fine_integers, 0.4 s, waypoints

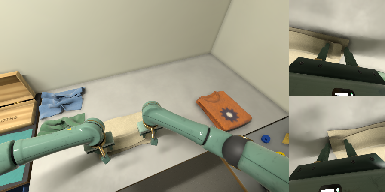R 423 -62 823, 9 2 -100, -25 97 0, 46. L 366 152 822, 8 2 -100, -24 97 0, 47. Base. Head -6 49. Camera 117 -8 1459, 66 -7 -75, -10 -100 0
42321,-6223,82273,-3855,30253,136,4570,36632,15212,82247,-3769,30396,113,4740,0,0,0,-998,8499

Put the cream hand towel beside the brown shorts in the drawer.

39755,-6629,88882,-3739,29417,253,4563,40175,15380,88601,-3787,30382,146,4578,16,6,-1,-998,8495
